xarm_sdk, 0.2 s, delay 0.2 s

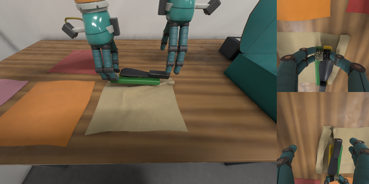R 469 -92 896, 1 0 -100, -100 -1 -1, 126, tips 0 -74 145, 12 72 147, -12 72 147. L 431 78 863, 0 -7 -100, 100 -7 0, 31, tips 0 24 145, 12 -24 146, -12 -24 146. Base. Head 0 48. Camera 187 0 1036, 67 0 -74, 0 -100 0
right.set_servo_cartesian([469.4, -91.6, 895.7, -179.5, -0.1, -89.5])
right.set_gripper_position(850)
right.move_thumb(0.0, -73.5, 145.3)
right.move_index(11.5, 71.6, 146.7)
right.move_middle(-11.5, 72.3, 146.9)
left.set_servo_cartesian([431.2, 78.0, 862.6, 179.7, 3.8, 85.9])
left.set_gripper_position(211)
left.move_thumb(0.0, 24.4, 145.2)
left.move_index(11.5, -24.0, 145.7)
left.move_middle(-11.5, -24.1, 146.1)
base.move(0.0, 0.0, 0.0)
head.move(0.1, 48.0)

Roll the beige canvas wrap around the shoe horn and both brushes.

right.set_servo_cartesian([469.4, -91.7, 895.6, -179.4, -0.1, -89.5])
right.move_thumb(0.0, -73.1, 144.7)
right.move_index(11.5, 71.8, 146.6)
right.move_middle(-11.5, 72.2, 147.0)
left.set_servo_cartesian([402.0, 78.7, 860.6, 180.2, 4.3, 87.5])
left.set_gripper_position(113)
left.move_thumb(0.0, 6.4, 138.6)
left.move_index(11.5, -9.5, 141.3)
left.move_middle(-11.5, -9.5, 141.3)
